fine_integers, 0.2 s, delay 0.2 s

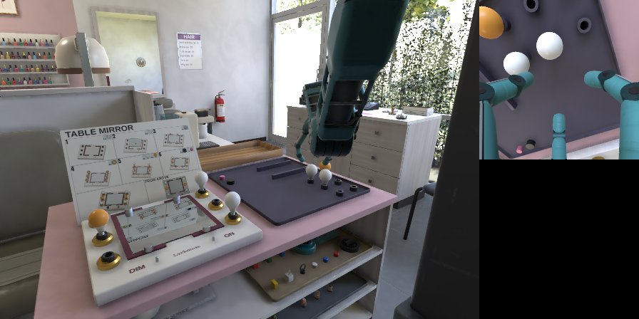R 487 -333 133, 2 -2 -100, -55 84 -3, 73, tips 0 -44 152, 39 22 152, -39 22 152. Base. Camera -177 359 427, 82 -48 -30, -51 -86 -2
48706,-33335,13347,-8953,29984,-388,7260,0,-4433,15179,3881,2240,15211,-3868,2233,15214,0,0,0

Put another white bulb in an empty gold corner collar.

48167,-38637,11920,-8553,30217,-43,7285,0,-4442,15177,3877,2217,15210,-3863,2208,15213,2,0,3
